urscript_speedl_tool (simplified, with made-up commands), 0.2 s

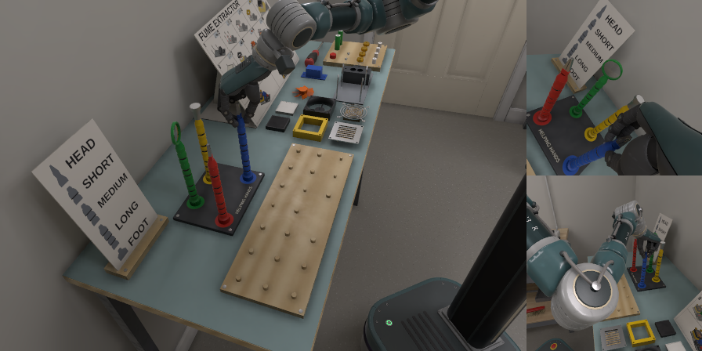R -79 479 674, -3 100 1, -100 -3 -4, 7, tips 13 38 123, 24 60 124, 6 60 125, -10 43 56, -22 42 51. Base. Camera 1487, -5 69 72, 100 7 0

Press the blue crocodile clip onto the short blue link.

speedl(in_tool([-0.002, 0.014, -0.103, 0.01, 0.00, 0.00]), a=5)
rq_move(255)
set_thumb([0.000, 0.000, 0.000])
set_index([0.000, 0.000, 0.000])
set_middle([0.000, 0.000, 0.000])
set_ring([0.000, 0.000, 0.000])
set_little([0.000, 0.000, 0.000])
set_base([0.000, 0.000, 0.00])
